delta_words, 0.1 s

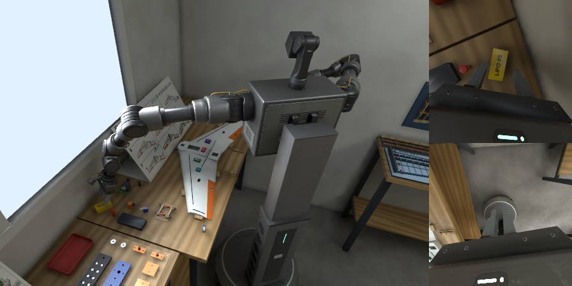R 544 945 1409, 0 100 0, 99 0 -14, 12. L -488 1056 870, -29 93 -21, -60 0 80, 56. Base. Camera 1116, 3 62 78, 100 -4 0

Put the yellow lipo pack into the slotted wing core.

R right 0 L down 6 near 3 tipaway 0 B500500500
